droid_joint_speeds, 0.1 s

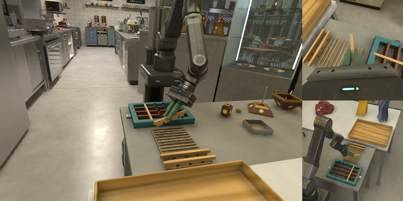R joints 4 56 84 109 -38 -62, 600 -147 65, 30 -60 -74, -90 -44 -1, 9. Torso joints 481. Base. Camera 1187 -381 396, -89 24 -39, 24 97 6

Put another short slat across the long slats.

[0.01, -0.15, 0.45, -0.91, 0.45, 0.44, 1.00, 0.000, 0.000, 0.000, 0.00]
